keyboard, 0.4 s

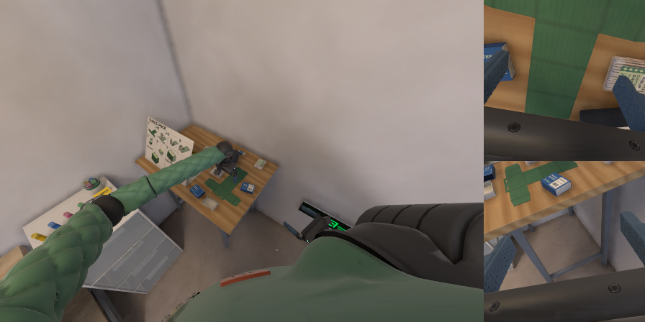R 241 708 296, -55 36 75, 80 -4 60, 110. L -86 754 556, 0 100 0, -79 0 62, 110. Base. Camera 1699, 0 75 67, 100 0 0

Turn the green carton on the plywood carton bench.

L> f29 s1 x6
